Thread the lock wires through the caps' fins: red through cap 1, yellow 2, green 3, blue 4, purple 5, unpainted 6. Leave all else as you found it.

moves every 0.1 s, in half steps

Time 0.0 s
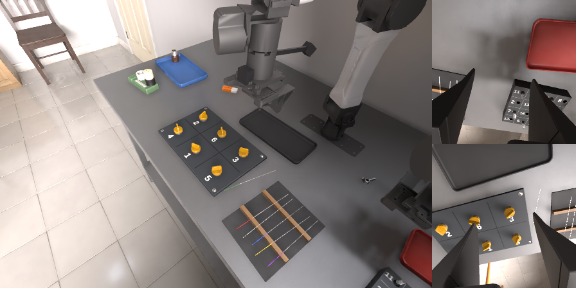C549 R532585356500600500561500421075 L594598284501600501561500421075

R500500500500500500460
R486514484500508504460
R466538460500522512460
R452562430500532514468
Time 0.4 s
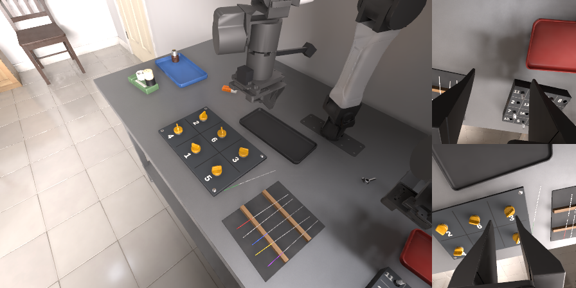C549 R531585355499600499560500420020 L594598284501600501561500421075

R444588400502538515500
R441604379502538513500
R438606368500538512500
R439604363499534513500
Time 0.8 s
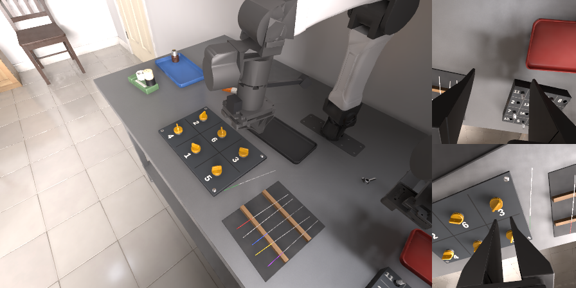C549 R526597340495600501550503414017 L594598284501600501561500421075

R438602365
R452608383499520509500
R472612412502514504500
R491602443506510499500
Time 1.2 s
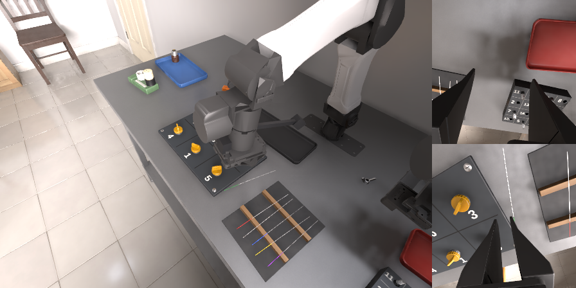C549 R522611326495600502544504410017 L594598284501600501561500421075

R510588469507506493500
R521572489507504488500
hold
hold
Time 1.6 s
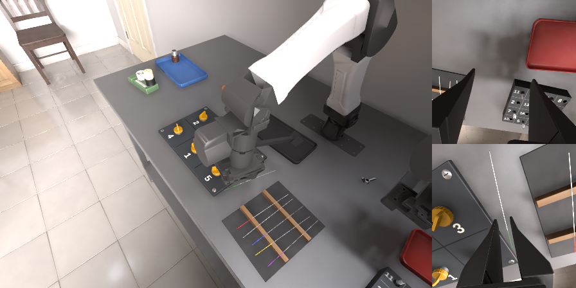C549 R523619324499600504543504410017 L594598284501600501561500421075

R507520500502502497500
hold
R499524497500502500500
R492538497496500502500
R492548497494500501500
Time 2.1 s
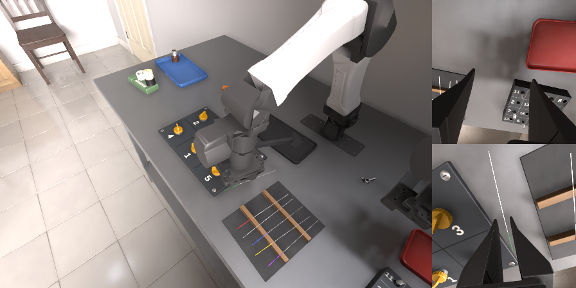C549 R523620323499600504543504410017 L594598284501600501561500421075

R496554500496500500500
R502552501498500496500
R505548503
R507540504501498494500
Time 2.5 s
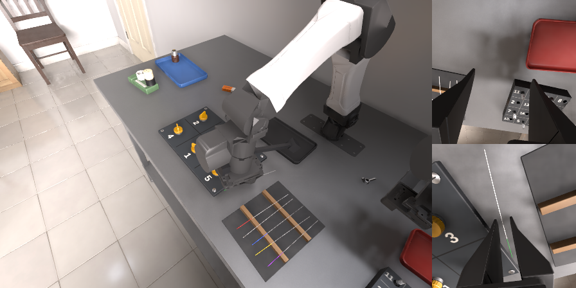C549 R523624323498600503542503409017 L594598284501600501561500421075

R507534507
hold
R507530507501498494483
hold
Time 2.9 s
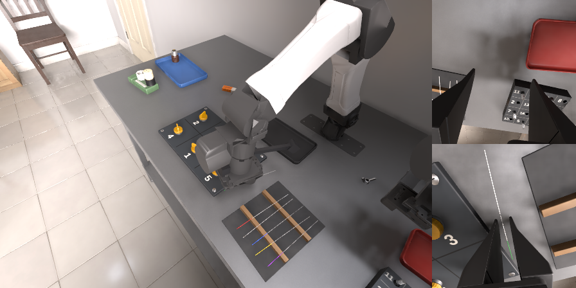C549 R523625324498600503543503410005 L594598284501600501561500421075

hold
R509530505501500494500
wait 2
R514490504503502495500
R518456502
R509438496501502498500
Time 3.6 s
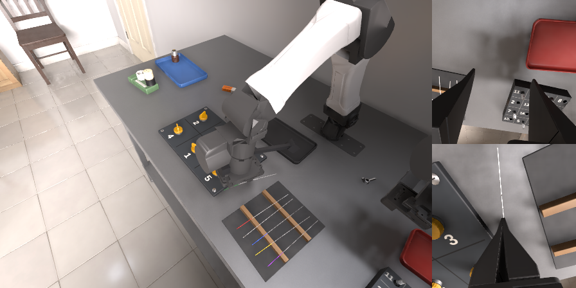C549 R523624324499600503543503410000 L594598284501600501561500421075

R499430490500502504500
R488432485
hold
hold
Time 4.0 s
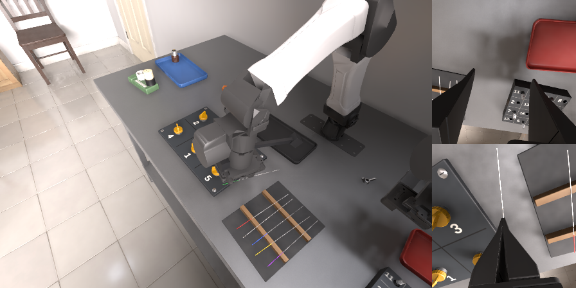C549 R523618323498600503542503409000 L594598284501600501561500421075

hold
hold
hold
hold
R504482486501488498500
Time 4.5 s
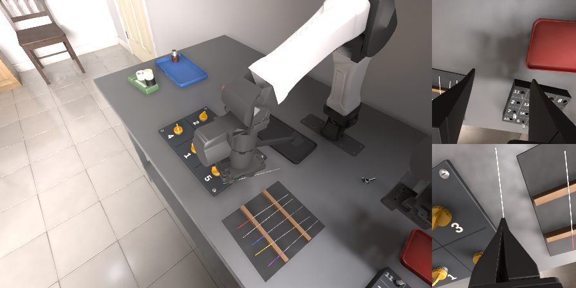C549 R523618323499600503542503409000 L594598284501600501561500421075

R510482476504474493500
R513482456504460493500
R512486439503452492500
R510502426503450495500
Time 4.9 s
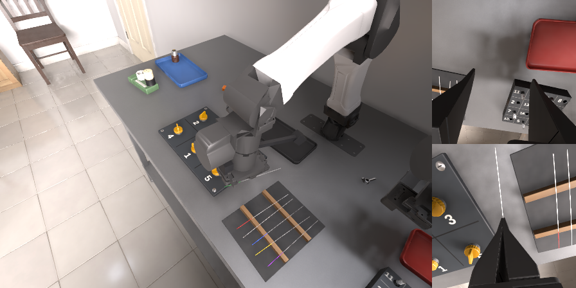C549 R524615318498600502552503415000 L594598284501600501561500421075

R506514422502454497500
R498526416499462502500
R491534417496470507500
R499546445499480502500
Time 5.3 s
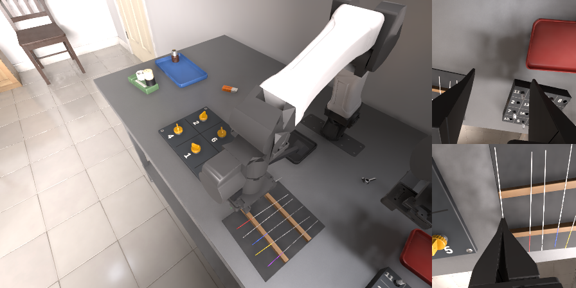C549 R525616308498600502566503425000 L594598284501600501561500421075

R509554475505490496500
R510548495
hold
R507528507
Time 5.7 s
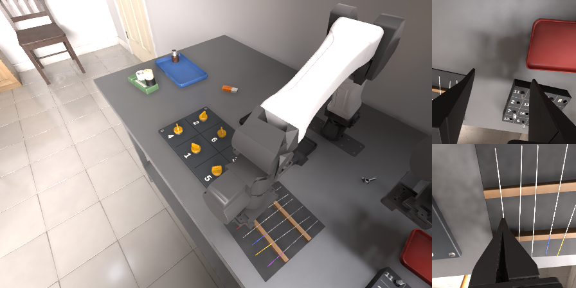C549 R525621304499600502569503428000 L594598284501600501561500421075

hold
hold
R504518505504500498515 L505498491
R503516502503500499500 L513494482
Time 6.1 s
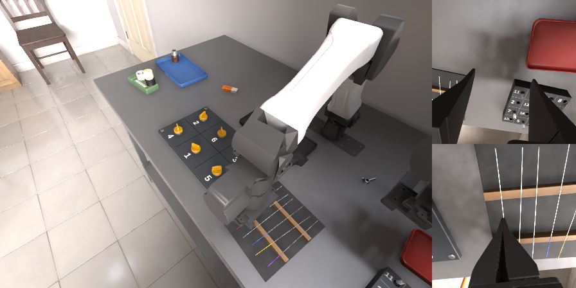C549 R525621304499600503569503428006 L594598284501600501561500421075

R490502489495502509500 L528488466
R475488475486506522500 L542480448
R467474463476510535500 L553468429
R461460457467514546500 L558456418
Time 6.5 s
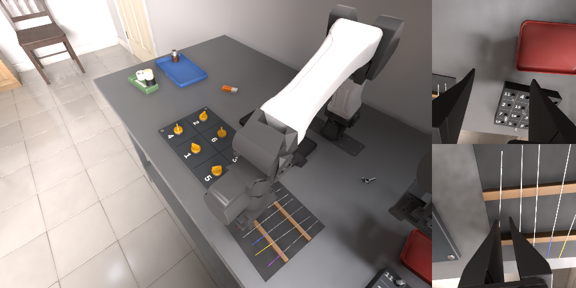C549 R525621304498600502569503427015 L597599281504600500561497421075

R463448454460516553500 L559454416
R469446455455518557500 L557460423
R482450465455520557500 L550470434
R494458472456520555500 L538478450
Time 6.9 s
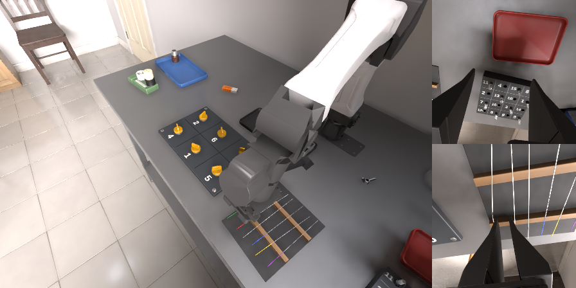C549 R523616301477597488563505423015 L606593269502600500563499422075

R503466480457520554500 L526486466
R509472485460520550500
R515476491463518548500
R521482497468516541500
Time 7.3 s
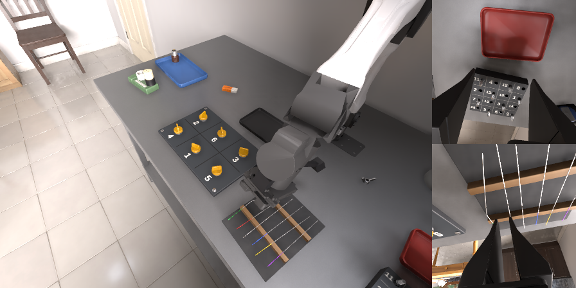C549 R527614301460589477557505418015 L609592265503600501562499421075

R532494506476510532500
R539504513484506523500
R532506513
hold
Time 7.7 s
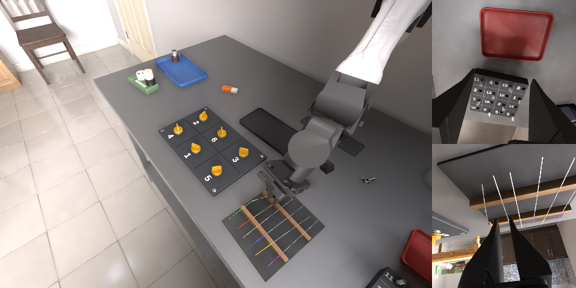C549 R533615304450582472555504416015 L609592265503600501561499421075

hold
hold
R482508484491500506500
R473526479490496505500
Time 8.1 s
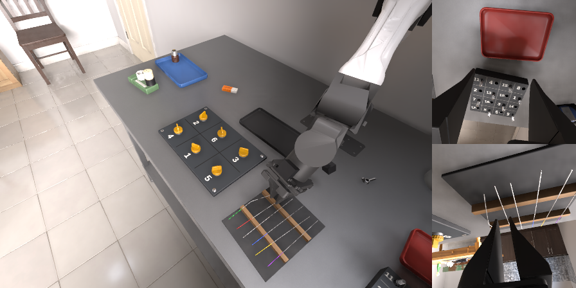C549 R534616304449581471554504416015 L609592265503600501561499421075

R476540483492496502500
R483552489497496498500
R494552499
R501540506503498495500
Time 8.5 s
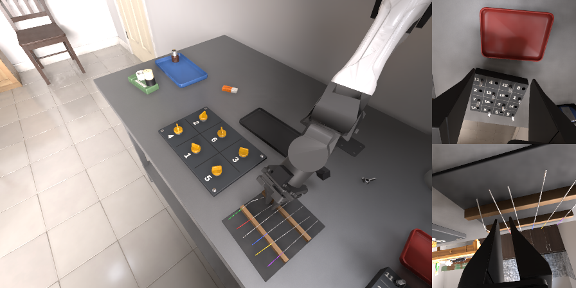C549 R531620302449580469555503416015 L609592265503600501561499421075

R502526504
R501518503501498498500
hold
R501514503
R502514504501498498485
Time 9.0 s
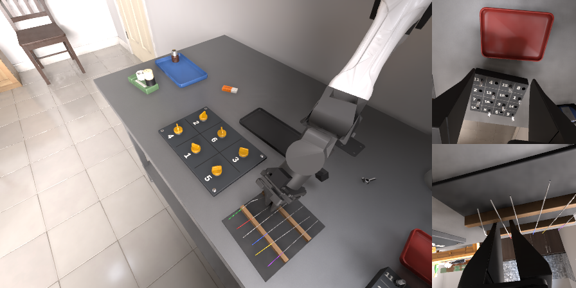C549 R531622302449580469555503416015 L609592265503600501561499421075

hold
hold
hold
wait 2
R502486497502484497500
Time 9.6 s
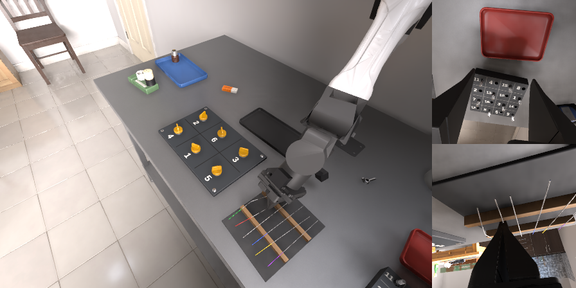C549 R531622302449580469555502417000 L609592265503600501561499421075

R501460491504470498500
R487440490504456498500
R466426493504448498500
R430430506501446498500
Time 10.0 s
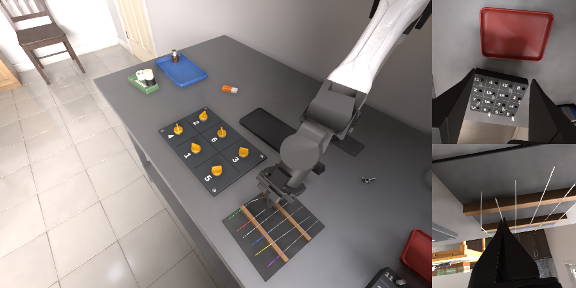C549 R531619301454582465564503423000 L609592265503600501561499421075

R400450528501446498500
R384476551505446496500
R377504565508444491500
R380522572509444485500
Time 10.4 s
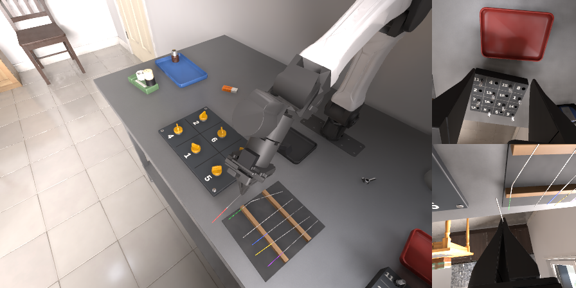C549 R514611306458580457575504434000 L609592265503600501561499421075

R385524572508444484500
R383514564503448488500
R378506556500454493500
R374500547496462500500
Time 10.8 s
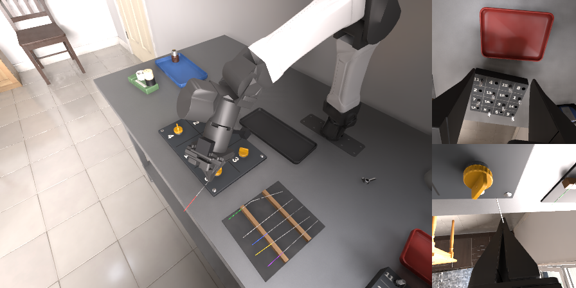C549 R493612316469583453586503449000 L609592265503600501561499421075

R369502541494470506500
R365512536493478512500
R370526535493486515500
R413534538495492511500
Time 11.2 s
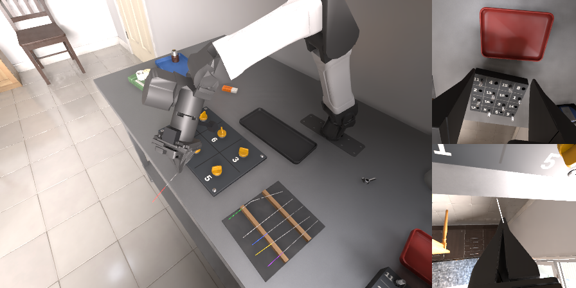C549 R474612322468580449589508456000 L609592265503600501561499421075

R464536539498496503500
R500528538
R513514529
R519510523
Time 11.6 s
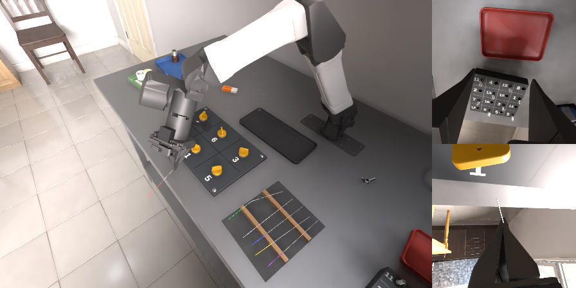C549 R472617327469580449589507456000 L609592265503600501561499421075

R514498518
R503484514
R499476509
R496472507
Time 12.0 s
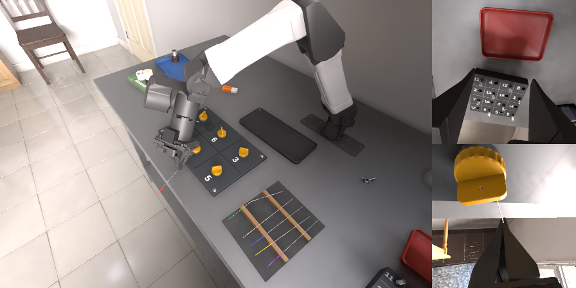C549 R474619329470581449590506456000 L609592265503600501561499421075

hold
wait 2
R491488492500502504500
R486496484503504502500
R484498483
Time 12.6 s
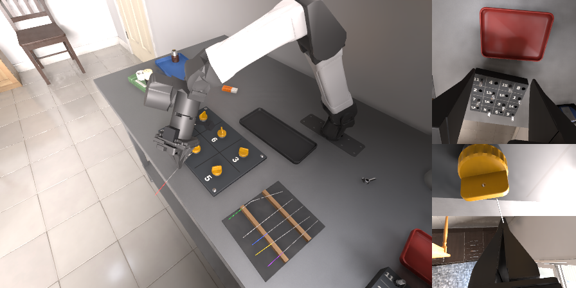C549 R474618329470581449590506457000 L609592265503600501561499421075

R482494487
R486482496501502506500
R493476507499500509500
R499482516
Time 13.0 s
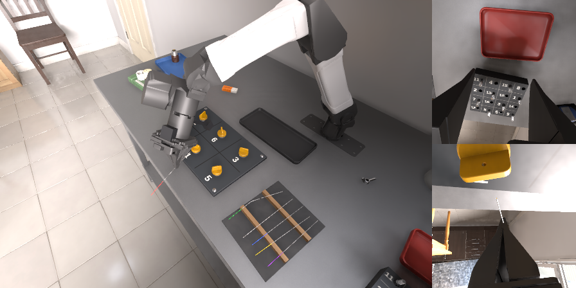C549 R472617328468580450589508456000 L609592265503600501561499421075

R503482518
R505482515499498506500
hold
R496476510
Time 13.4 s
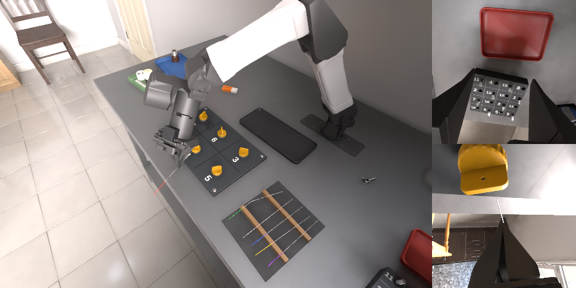C549 R473617330469581450589508456000 L609592265503600501561499421075

hold
hold
hold
R502480508
R503480514
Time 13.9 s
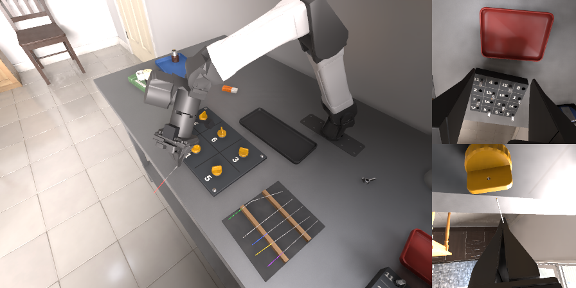C549 R473617330468581450589508456000 L609592265503600501561499421075

R506480518
R506478518
hold
R499478509
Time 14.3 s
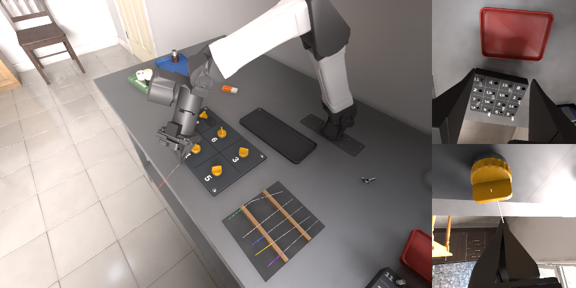C549 R475617332468581451589508456000 L609592265503600501561499421075

hold
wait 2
R498480503
R499478506
R500478507
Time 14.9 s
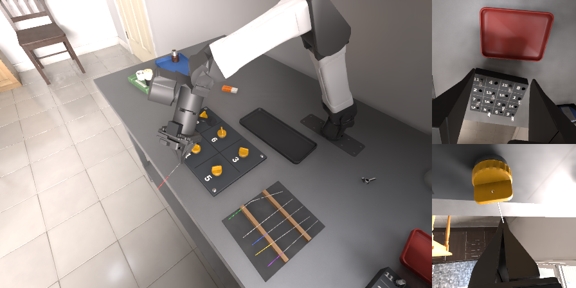C549 R475617333468581450589508456000 L609592265503600501561499421075

R499478509
hold
hold
hold
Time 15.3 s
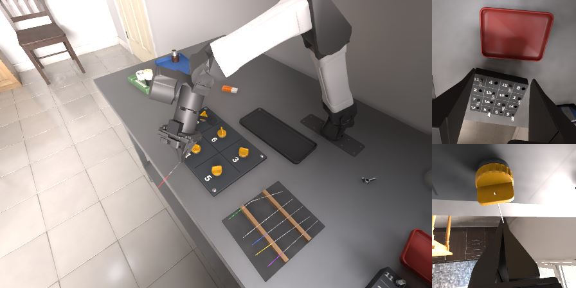C549 R475617334468581450589508456000 L609592265503600501561499421075

R497480501
R497480501
R500480504
R501480510
R503480514
R505480519
hold
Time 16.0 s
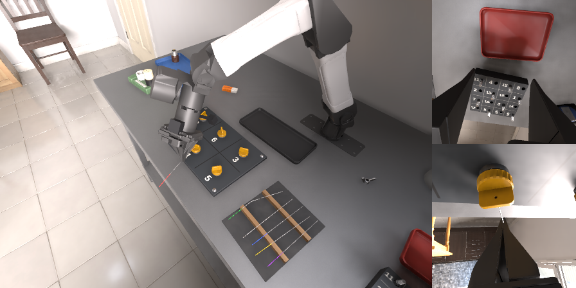C549 R476617335468581450589508456000 L609592265503600501561499421075

hold
hold
hold
R499478506496496510500
R502478513
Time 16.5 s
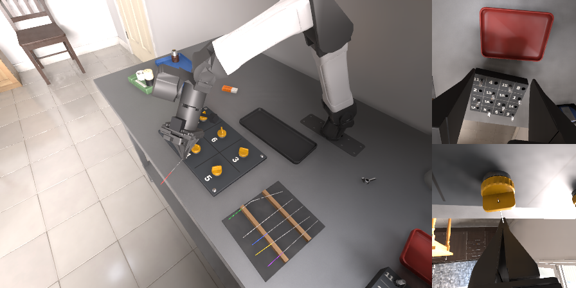C549 R476617336468581450589508456000 L609592265503600501561499421075

R508480521
R511480528
R512482531
R511484528
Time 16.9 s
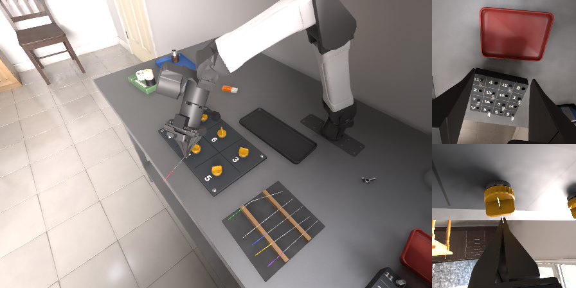C549 R478617339468581450590508456000 L609592265503600501561499421075

R510484522497498508500
R506482518497500508500
hold
R500480504497500508515
